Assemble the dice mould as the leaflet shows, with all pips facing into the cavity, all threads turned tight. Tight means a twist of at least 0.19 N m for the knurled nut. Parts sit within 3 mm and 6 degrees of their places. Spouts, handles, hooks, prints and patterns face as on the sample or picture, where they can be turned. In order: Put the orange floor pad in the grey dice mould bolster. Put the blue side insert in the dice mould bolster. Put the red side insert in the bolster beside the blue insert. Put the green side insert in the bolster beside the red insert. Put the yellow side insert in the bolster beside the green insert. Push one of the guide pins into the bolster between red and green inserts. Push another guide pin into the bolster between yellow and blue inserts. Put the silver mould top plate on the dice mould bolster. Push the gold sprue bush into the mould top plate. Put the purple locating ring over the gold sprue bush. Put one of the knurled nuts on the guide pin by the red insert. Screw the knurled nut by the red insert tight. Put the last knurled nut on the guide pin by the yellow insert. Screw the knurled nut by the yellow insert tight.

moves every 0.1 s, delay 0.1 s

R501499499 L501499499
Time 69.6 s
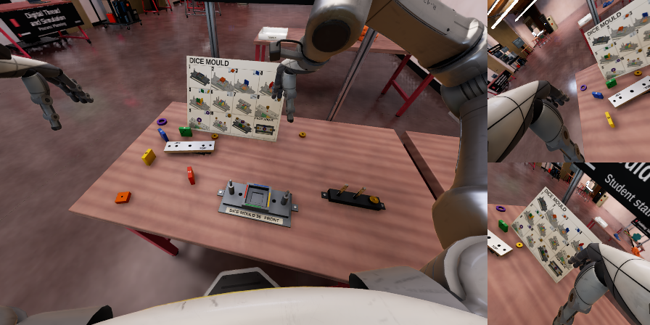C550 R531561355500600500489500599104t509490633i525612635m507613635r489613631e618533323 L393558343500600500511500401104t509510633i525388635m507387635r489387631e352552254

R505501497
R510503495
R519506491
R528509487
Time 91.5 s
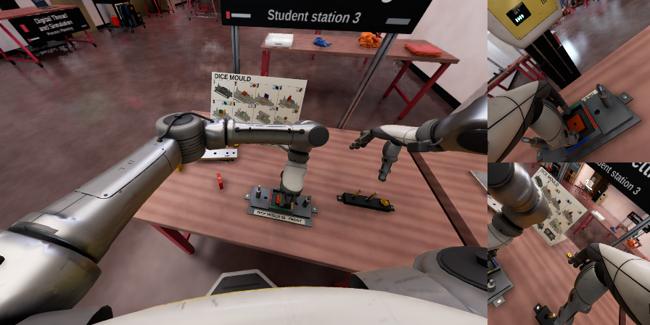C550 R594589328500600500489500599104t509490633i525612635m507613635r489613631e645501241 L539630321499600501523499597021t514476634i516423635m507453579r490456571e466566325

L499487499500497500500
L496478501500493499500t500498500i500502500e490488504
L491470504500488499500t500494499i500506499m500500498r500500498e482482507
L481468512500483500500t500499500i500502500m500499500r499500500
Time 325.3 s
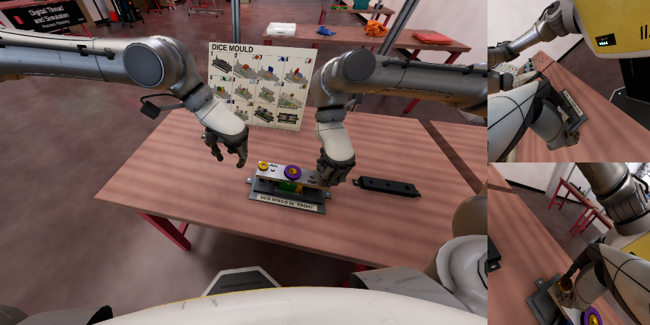C550 R561591316500600499516499401021t514525634i516577636m507547580r489544571e632536310 L495578317500600500407500538023t514476634i516422636m507453580r489456571e390517305

hold
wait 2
Rt501502500i500497500
Rt501505500i500493500
R500499499t501505500
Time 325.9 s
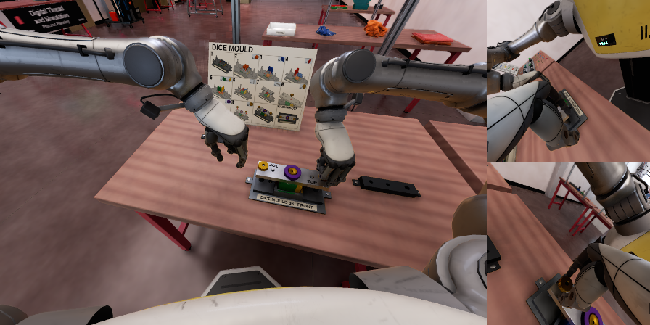C550 R561591316500600499516499401018t515527634i516574636m507547580r489544571e632536310 L495578317500600500407500538023t514476634i516422636m507453580r489456571e390517305

Rt501504500i500493499
Rt500501500i500498499
Rt500504499i501493498r500500499
Rt501509498i502488497m500500497r500500497
Rt501513497i502485496
Rt501512497m500500496r500500497
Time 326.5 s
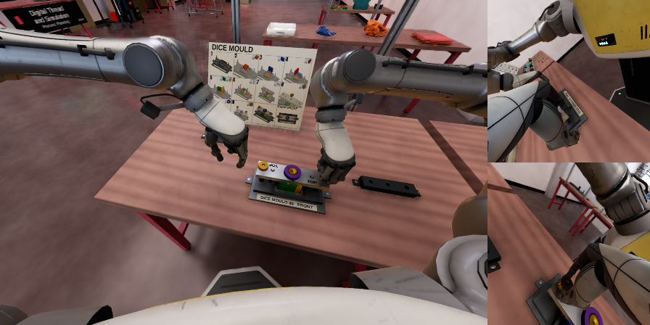C550 R561591316500600499516499401013t515530634i517571635m507547578r489544570e632536310 L495578317500600500407500538023t514476634i516422636m507453580r489456571e390517305

Rt501512497m500500497r500500497
Rt501512497m500500497r500500497
Rt501512497m500500497r500500497
Rt501512497m500500497r500501497
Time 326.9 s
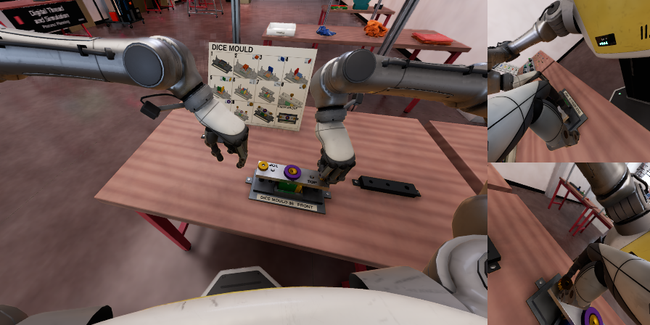C550 R561591316500600499516499401013t515530634i516570635m507547575r489544566e632536310 L495578317500600500407500538023t514476634i516422636m507453580r489456571e390517305

Rt501512497m500500497r500501497
Rt501512497m500500497r500501497
Rt501512497m500500497
Rt501512497m500500497r500501498
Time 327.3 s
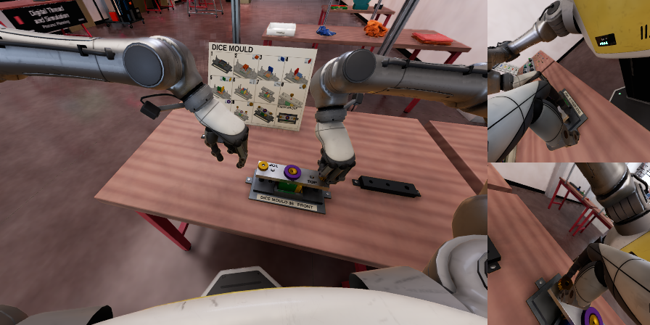C550 R561591316500600499516499401013t515530634i516570635m507548571r489545562e632536310 L495578317500600500407500538023t514476634i516422636m507453580r489456571e390517305

R499499499501502499500t501512497m500501498
R499499499501513499500t501512497r500502499
R500499499500525500500t501512497
R500499499500531501500t501512497
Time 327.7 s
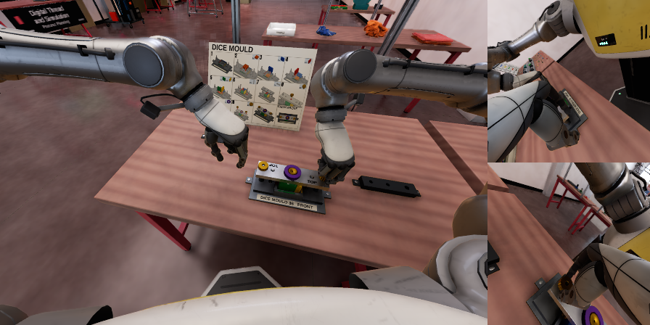C550 R561591316501600500504500400013t515530634i516570635m507548568r489547560e635535307 L495578317500600500407500538023t514476634i516422636m507453580r489456571e390517305

R500499499500532501500t501512497
R499499499500532500500t501512497
R499499499500533500500t501512497
R499499499500533500500t501512497
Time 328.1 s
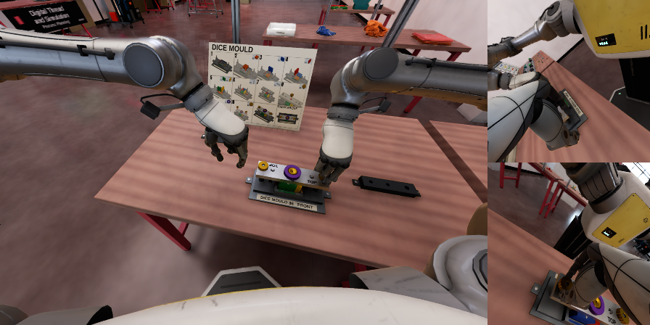C550 R561591316501600499459500409013t515530634i516570635m507548568r489547560e642532297 L495578317500600500407500538023t514476634i516422636m507453580r489456571e389517305

R500499499500532501500t501512497
R500499499500530501500t501512497
R499499498501519501500t501512497
R499499498501508500500t501512497
